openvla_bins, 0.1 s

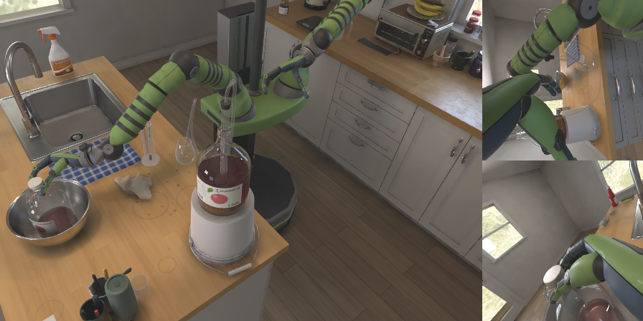R -641 83 1173, -54 78 -31, -83 -46 30, 34, tips 15 14 148, 21 62 145, 6 65 144. L 173 -252 1411, -13 99 -11, 99 12 -6, 118, tips 15 35 137, 23 -120 138, 6 -120 138. Camera 1125, 5 -72 -69

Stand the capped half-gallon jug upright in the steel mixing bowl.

128 128 128 128 128 128 46 126 118 128 129 137 131 128 132 129 128 128 128 128 128 128 255 128 128 128 128 128 128 128 128 128
